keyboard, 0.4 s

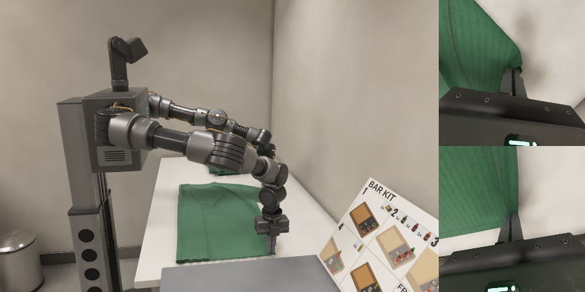R 172 652 950, 0 100 0, 99 0 12, 2. L 224 648 1460, 0 100 0, 99 0 11, 4. Base. Camera 1470, 0 27 96, 100 2 0

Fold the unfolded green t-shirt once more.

R> a4 r15 x2 L> a10 r40 s1 z2
